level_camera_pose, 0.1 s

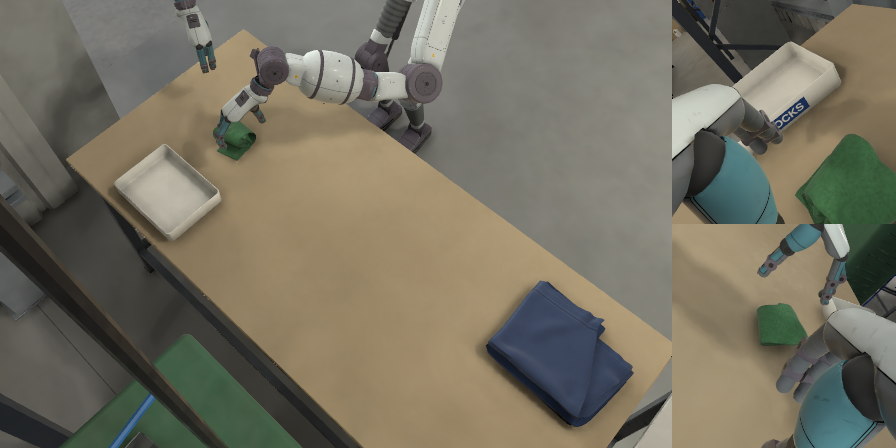R -440 1542 1457, 0 100 0, 28 0 -96, 50, tips 21 23 153, 30 93 154, 6 93 154. L -318 1572 1196, -4 100 -1, 81 4 58, 119, tips 21 13 152, 30 -130 154, 5 -130 155. Base. Camera 1677, -2 88 48, 100 2 0
R390886614500600500528500404050t500500500i500500500m500500500 L420893549496600499581504558119t500500500i500500500m500500500 B500500500

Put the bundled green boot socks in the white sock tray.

Ri500501500m499500500 L416895552497600498574504567119t500500501i500501500
